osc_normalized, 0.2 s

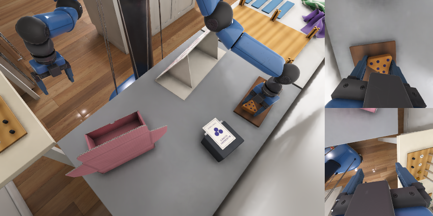R 449 -150 190, 18 -12 -98, 83 -52 22, 94. L 314 661 29, 12 -13 -98, -73 -68 0, 64. Base. Camera 764 327 748, -46 -9 -89, -19 98 0

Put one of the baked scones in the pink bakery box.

[0.000, 0.000, 0.000, 0.000, 0.000, 0.000, -0.99, -0.004, -0.004, 0.004, 0.009, -0.010, -0.002, -0.29, 0.000, 0.000, 0.000]
